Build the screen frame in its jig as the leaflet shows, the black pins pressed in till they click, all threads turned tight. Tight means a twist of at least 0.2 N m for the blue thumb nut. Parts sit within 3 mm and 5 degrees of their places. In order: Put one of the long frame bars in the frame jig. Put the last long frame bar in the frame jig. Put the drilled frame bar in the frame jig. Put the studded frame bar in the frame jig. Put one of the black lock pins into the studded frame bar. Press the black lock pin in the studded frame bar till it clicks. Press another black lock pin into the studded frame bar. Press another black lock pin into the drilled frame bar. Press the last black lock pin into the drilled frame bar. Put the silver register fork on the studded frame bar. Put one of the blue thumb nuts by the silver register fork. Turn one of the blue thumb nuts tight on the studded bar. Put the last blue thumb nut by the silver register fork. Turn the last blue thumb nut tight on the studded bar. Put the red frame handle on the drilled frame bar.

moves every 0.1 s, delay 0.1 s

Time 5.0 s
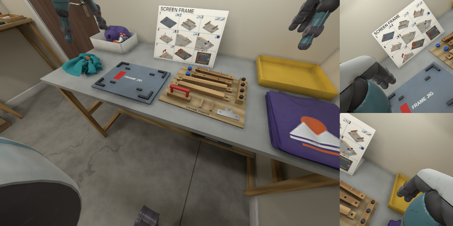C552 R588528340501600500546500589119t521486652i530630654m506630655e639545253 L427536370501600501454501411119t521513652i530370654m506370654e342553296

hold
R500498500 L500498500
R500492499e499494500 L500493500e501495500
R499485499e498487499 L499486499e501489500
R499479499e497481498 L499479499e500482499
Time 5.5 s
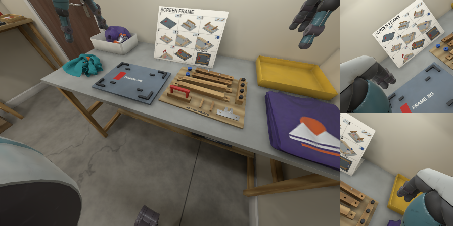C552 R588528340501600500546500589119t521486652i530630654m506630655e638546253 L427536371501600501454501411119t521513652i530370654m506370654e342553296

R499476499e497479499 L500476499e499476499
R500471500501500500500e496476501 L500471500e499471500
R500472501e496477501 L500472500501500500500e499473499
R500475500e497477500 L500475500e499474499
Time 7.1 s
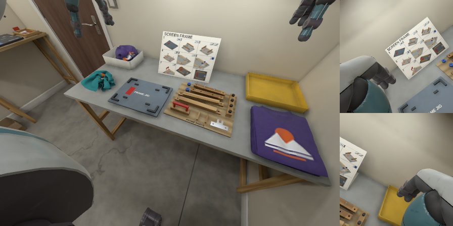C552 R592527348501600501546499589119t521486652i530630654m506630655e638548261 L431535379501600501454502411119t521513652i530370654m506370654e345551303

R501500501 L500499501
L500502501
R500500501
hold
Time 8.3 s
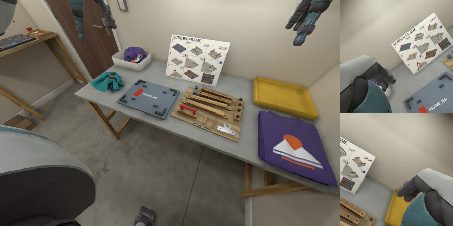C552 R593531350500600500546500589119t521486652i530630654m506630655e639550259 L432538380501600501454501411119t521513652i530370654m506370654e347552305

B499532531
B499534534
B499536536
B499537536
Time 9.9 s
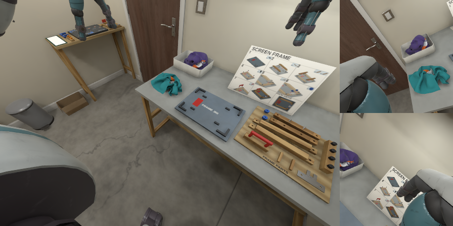C552 R593530350501600500546500589119t521486652i530630654m506630655e638550261 L432538380501600500454501411119t521513652i530370654m506370654e346553304

hold
hold
hold
hold
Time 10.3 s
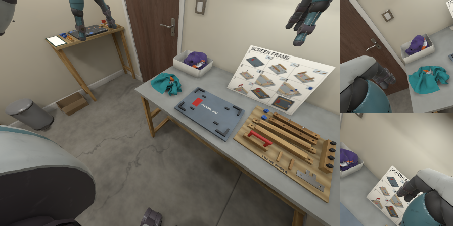C552 R593530350501600500546500589119t521486652i530630654m506630655e637550261 L432538380501600501454501411119t521513652i530370654m506370654e346552304

hold
hold
R506508496500501500500t500502501i500498501m500498500e508499488
R511518493500502500500t500505501i500495501m500494500e517497475
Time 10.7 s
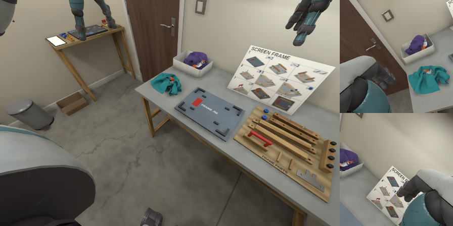C552 R593531350501600500546500589119t521486652i530630654m506630655e637550261 L432538380501600501454501411119t521513652i530370654m506370654e346552304

R516527489500503500500t500508501i500492501m500491500e522496465
R518532488500503500500t500510501i500490500m500490500e523495461
R518535488500503500500t500511500i500490500m500489500e523492458
R518537488500504501500t500511500i500490500m500489500e520493459
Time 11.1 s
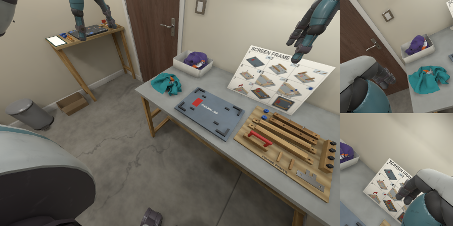C552 R599543345501600500549500587103t522496653i530619655m506620654e645548248 L432538380501600501454501411119t521513652i530370654m506370654e346553304

R517536488500504501500t500511500i500490500m500489500e515502464
R517537488501503501500t500511500i500489500m500489500e511513468
R517539489500503500500t500511500i500489500m500489500
R518537489500503500500t500510500i500489500m500489500
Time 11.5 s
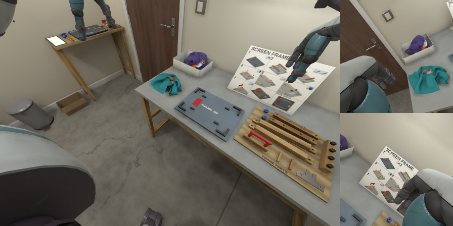C552 R607559340501600500554500584076t522510653i530606655m506606654e652549233 L432538380501600501454501411119t521513652i530370654m506370654e346552304

R518536489500503500500t500510500i500489500m500489500
R517538488500503500500t500509500i500489500m500489500
R517538489500503500500t500509500i500490500m500489500e504513473
R517537489500503500500t500509500i500495500m500495500e504511473
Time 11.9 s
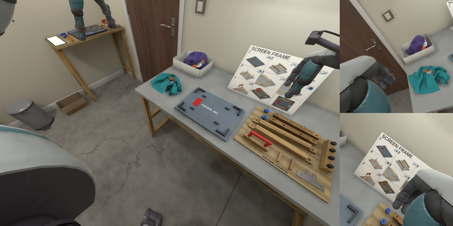C552 R614574335501600500557500582050t522522653i530592655m506592655e655556222 L432537380501600501454501411119t521513652i530370654m506370654e346552304

R517537489500504500500t500499500m500499500e503511475
R517538488500504500500t501509498i500491498m500496499e501518476
R517537489500503500500t499500500i500498500m500498500
R517538489500503500500t500502500i500499500m500499500
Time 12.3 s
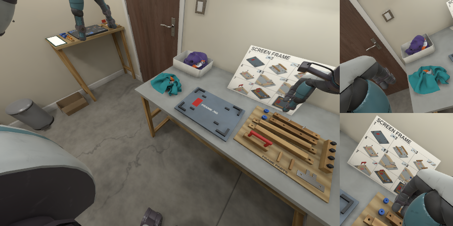C552 R621590330501600500562500579037t522529653i530584654m506587654e656562211 L432538380501600501454501411119t521513652i530370654m506370654e346552304

R516537489501503500500t501513498i500494499m500496499
R516538489500503500500t500501500i500502500m500501500
R516538489500503500500m500501500
R517538489500503500500m500502501
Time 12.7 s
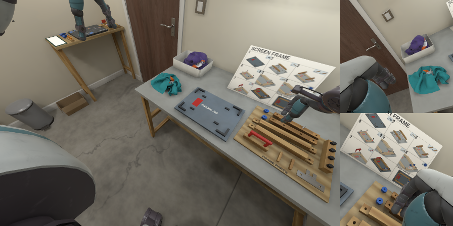C552 R628606326500600500565500576030t522534652i530583654m506585654e656567201 L432538380501600501454501411119t521513652i530370654m506370654e346552304

R516538489500503500500e499505481
R516538489500503500500e499504483
R515537490501503500500e498506485
R514536491501503500500e498507487
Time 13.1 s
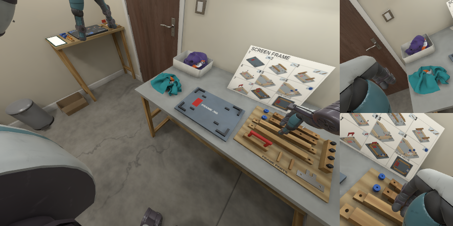C552 R634620322500600499568500574037t521530653i530587654m506587655e655570194 L432538380501600501454501411119t521513652i530370654m506370654e346553304

R512531492500503500500e498506490
R509525494e498505493
R505514497
R501505499
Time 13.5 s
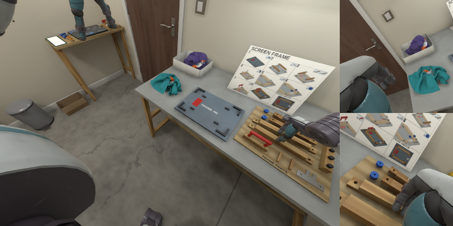C552 R640635318500600500570500571037t521530653i530587654m506587655e654573189 L432538380501600501454501411119t521513652i530370654m506370654e346552304

hold
hold
R499506499
R498511498500500499500
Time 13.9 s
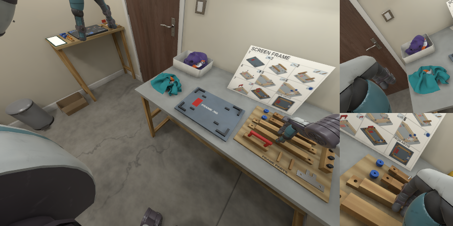C552 R640635318500600500570500571037t521530653i530587654m506587655e654573189 L432538380501600501454501411119t521513652i530370654m506370654e346553304

R499513498
R500510500t500502500i500499500m500498500
R500507500t500505500i500496500m500495500
Rm500495500
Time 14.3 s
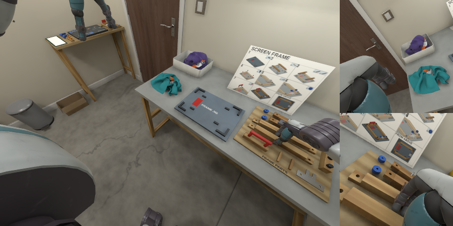C552 R639640318501600500570500571035t521530653i530586654m506586655e654575188 L432538380501600501454501411119t521513652i530370654m506370654e346552304

R500501500t500504500i500496500m500498500
Rt500503500i500496500m500501499
Rt500498500i500496500
Rt500503499i500498499m500498499
Rt501512497i500493498m500494499
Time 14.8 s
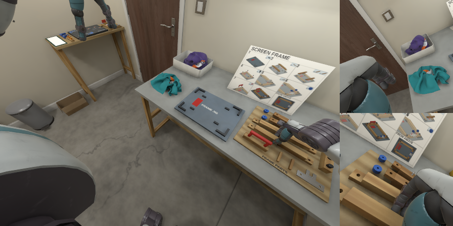C552 R639640318501600500570500571029t521533653i530581655m506584654e654575189 L432538380501600501454501411119t521513652i530370654m506370654e346552304

Rt502522494i500489496m500491498
Rt502523493i500487496
Rm500492498
R500496500t502521494
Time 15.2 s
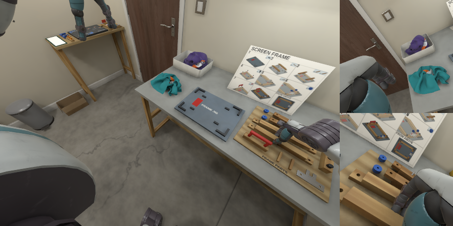C552 R639641318501600500570500571025t522536652i530581654m506581654e654575188 L432538380501600501454501411119t521513652i530370654m506370654e346552304

R500491500
R500485500
R500482500
R500487500
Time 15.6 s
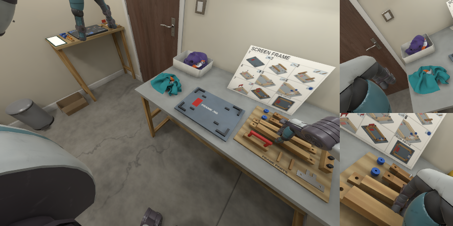C552 R639636318501600500570499571025t522536653i530581654m506581654e654574188 L432538380501600501454501411119t521513652i530370654m506370654e346552304

hold
hold
hold
R492486503
R482472507501500500500e502495511
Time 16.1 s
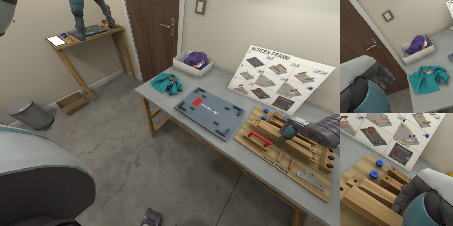C552 R639634318501600500570500571025t522536653i530581654m506581654e654573188 L432538380501600501454501411119t521513652i530370654m506370654e346552304

R469468513501499499500e501498522
R458475517e498506532
R451481521500499499500e495512539
R449485522501499499500e492514543
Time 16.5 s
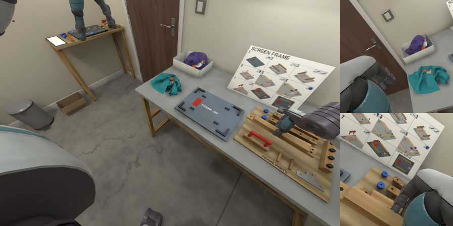C552 R628623322502600501570498572025t522536653i530581654m506581654e654573197 L432538380501600501454501411119t521513652i530370654m506370654e346552304

R448489522501499499500e489515545
R448492522501499499500e486515547
R448494522501498499500e484514548
R448497521e481515548
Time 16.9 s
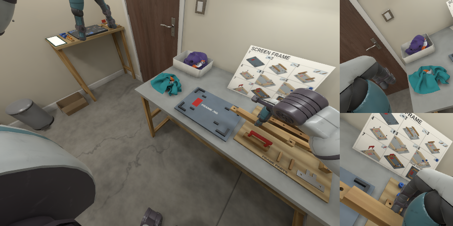C552 R606618332503600503569496572025t522536653i530581654m506581654e650579215 L432538380501600501454501411119t521513652i530370654m506370654e346552304

R448498522501499499500e478514548
R447500522501499499500e475513548
R447502521501499499500m501492497e473513547
R448505521501499499500e471513545
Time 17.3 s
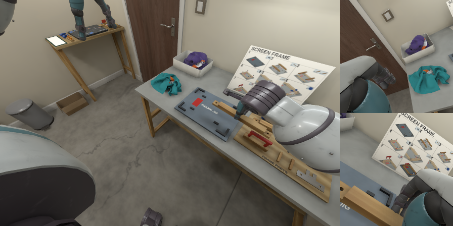C552 R584617341504600505567494574025t522536653i530581654m506581654e640585236 L432538380501600501454501411119t521513652i530370654m506370654e346552304

R449507521501498499500e469512543
R449510521501498499500e467512540
R450515520501499499500e465513537
R454520519501499499500e466514531
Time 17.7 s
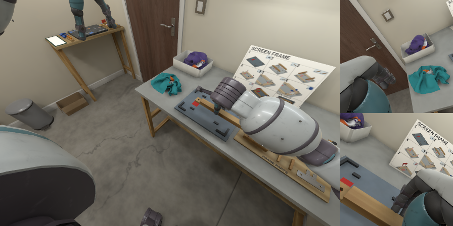C552 R562620350506600506566492575025t522536653i530581654m506581654e627591254 L432537380501600500454501411119t521513652i530370654m506370654e346552304

R465526514501499499500e473515519
R477527509e482513509
R490518504
hold
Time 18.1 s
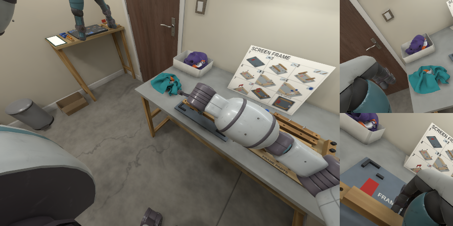C552 R547630356507600507565490575025t522536653i530581654m506581654e616596263 L432538380501600500454501411119t521513652i530370654m506370654e346552304

hold
hold
R500505500
R501510499t501521494m500491496
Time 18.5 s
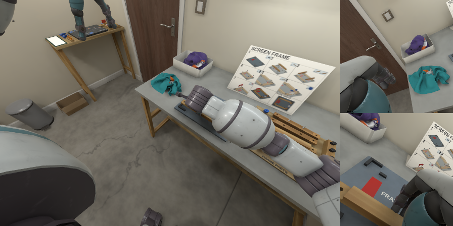C552 R546632357507600507565490575025t522536653i530581654m506581654e615597263 L432538380501600501454501411119t521513652i530370654m506370654e346552304

R501510499
R501506499
R501503499
R502502499
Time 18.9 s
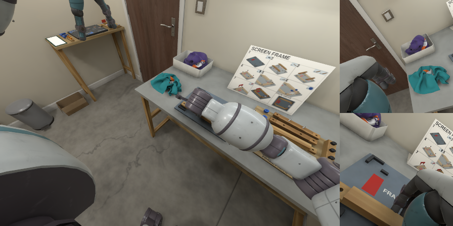C552 R546635356507600507565490575024t522536653i530580654m506581654e615599262 L432538380501600501454501411119t521513652i530370654m506370654e346552304

R501502499499500499500
R500503500498500498500
R498502499
R498501498498501500500
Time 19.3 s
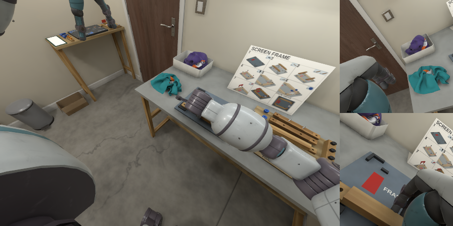C552 R547637356508600506565490576024t522536653i530580654m506581654e615599262 L432538380501600501454501411119t521513652i530370654m506370654e346552304

R499502499497500503500
R501503501496500504500
R501505502496500504500
R501505502497500503500
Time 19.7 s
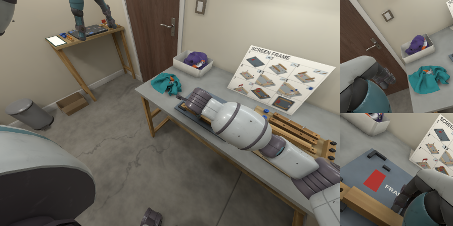C552 R546638356505600502565495576024t522536653i530580654m506581654e614600262 L432538380501600501454501411119t521513652i530370654m506370654e346552304

hold
hold
hold
Rt501511497i500494498m500495498
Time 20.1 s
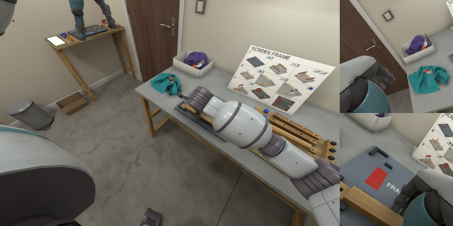C552 R546639356503600499565499576024t522536653i530580654m506581654e614600262 L432538380501600501454501411119t521513652i530370654m506370654e346552304

Rt499500500i500499500m500499500
R500499500t500499500i500501500m500501500
hold
Rt500500499i500501500m500501500
Ri500501500m500501500
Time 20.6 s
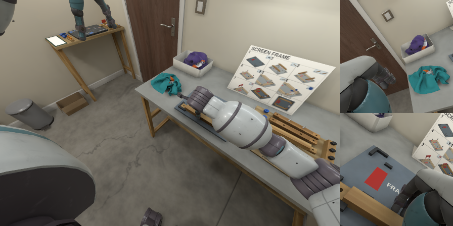C552 R546639356503600499565499576028t522533653i530582654m506582654e614600262 L432538380501600501454501411119t521513652i530370654m506370654e346552304

Rt500497500i500504500m500504500
R500499500t500496500
R500491500i500502500e502493504
R503482499
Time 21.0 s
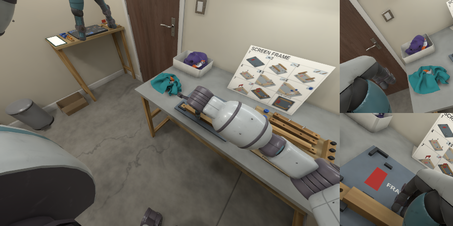C552 R546638356503600499565499576035t521531653i530586654m506586654e614600262 L432538380501600501454501411119t521513652i530370654m506370654e346552304

R516478496
R531481492i500501500
R544486488e530487474
R551491486t500500501e534486468
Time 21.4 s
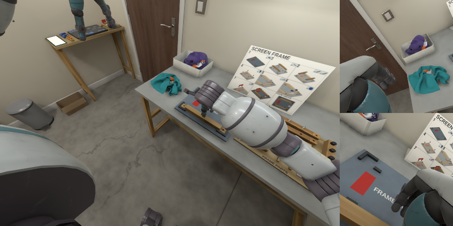C552 R555630354503600499565499576036t521529652i530586654m506586654e619596260 L432538380501600500454501411119t521513652i530370654m506370654e346552304

R554494485e534487463
R553496485500500501500e531489461
R553496486e529488460
R553499486e526488460
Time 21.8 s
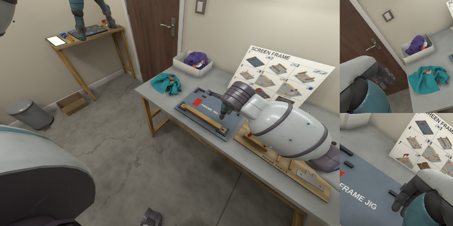C552 R577628348502600499565499576037t521529653i530587654m506586654e633591245 L432538380501600501454501411119t521513652i530370654m506370654e346553304

R554499486e524487460
R554500486500501501500e522486460
R554500485e520486460
R554501485e518486461
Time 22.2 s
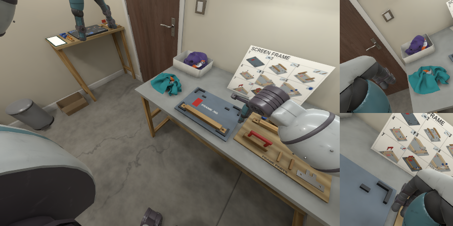C552 R600627342501600499566500575037t521529653i530587654m506586654e644585228 L432538380501600501454501411119t521513652i530370654m506370654e346553304

R553502486e515487463
R553503486e513486463
R554504486e511486464
R554506485500500501500e510487466
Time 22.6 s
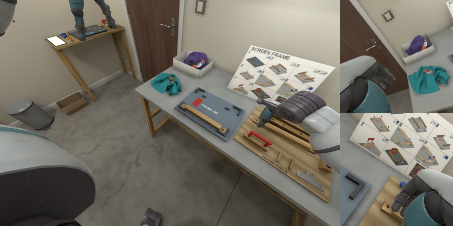C552 R623628336501600499566500575037t521529653i530587654m506586654e650579212 L432538380501600501454501411119t521513652i530370654m506370654e346553304

R553507486e508488469
R551509486e506490472
R543512489e504493478
R532516491501500500500e502497484
